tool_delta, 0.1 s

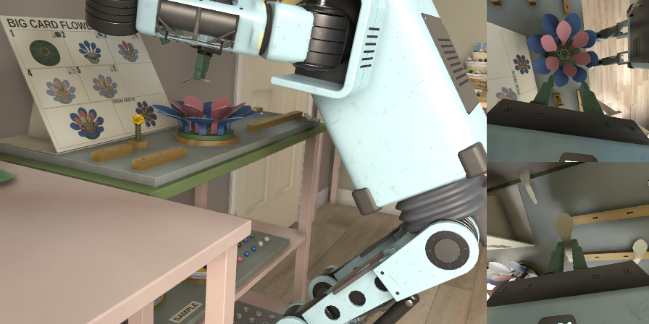R -120 142 1540, -20 98 -8, 40 15 90, 16. L -157 28 1197, 36 92 14, 65 -14 -75, 47. Base. Camera 1085, 1 25 97, 100 -5 0

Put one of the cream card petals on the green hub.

R470478483507501483497 L547476497497514513500 B500500500
